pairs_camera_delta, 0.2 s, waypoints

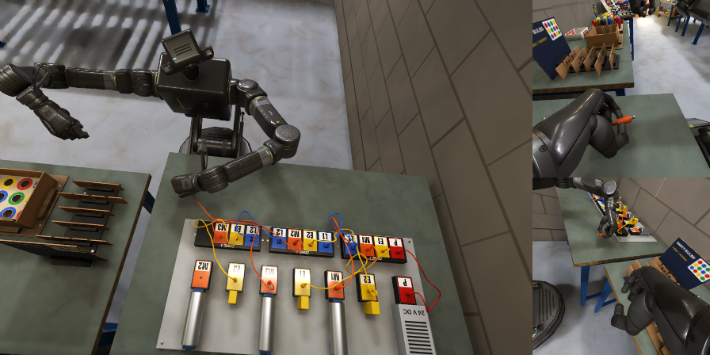R -637 -160 891, 12 31 94, 66 69 -31, 12, tips 17 28 106, 17 66 108, 6 43 74, -10 40 66, -21 39 59. L -299 12 952, -19 0 98, 96 -20 19, 1, tips 17 -35 106, 19 -57 109, 6 -45 62, -10 -42 56, -22 -42 51. Base. Camera 1742, 8 -47 -88

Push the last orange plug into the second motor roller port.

R: position x=+0 y=+0 z=+0 rotation rx=-0.2 ry=-0.2 rz=+0.1 grip=+1 thumb thumb_x=+0 thumb_y=-1 thumb_z=+1 index index_x=+0 index_y=+0 index_z=+0 middle middle_x=+0 middle_y=+0 middle_z=-1 ring ring_x=+0 ring_y=-1 ring_z=-1 little little_x=+0 little_y=+0 little_z=-1 | L: position x=-34 y=-15 z=-6 rotation rx=-3.9 ry=-6.2 rz=-15.3 grip=-1 thumb thumb_x=+4 thumb_y=-22 thumb_z=-15 index index_x=+5 index_y=+23 index_z=-18 middle middle_x=+0 middle_y=+1 middle_z=+0 ring ring_x=+1 ring_y=+0 ring_z=+0 little little_x=+0 little_y=+0 little_z=+0 | base forward=+0 left=+0 turn_left=+0.0
